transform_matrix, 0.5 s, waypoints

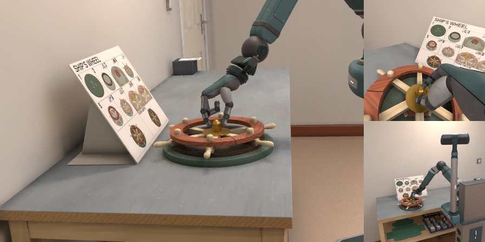R 538 402 72, -5 45 -89, 99 11 0, 11, tips 13 29 124, 15 65 125, 7 45 62. Base. Camera 340 1669 417, 22 -94 -25, -98 -21 -7
matrix: -0.100 0.994 -0.046 0.538 0.887 0.110 0.449 0.402 0.451 0.004 -0.892 0.072; gripper: 0.011; thumb: 0.013 0.029 0.124; index: 0.015 0.065 0.125; middle: 0.007 0.045 0.062
base: 0.000 0.000 0.000

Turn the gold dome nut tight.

matrix: -0.063 0.997 -0.035 0.540 0.877 0.072 0.475 0.398 0.476 -0.001 -0.879 0.072; gripper: 0.012; thumb: 0.013 0.027 0.124; index: 0.015 0.068 0.126; middle: 0.007 0.044 0.063
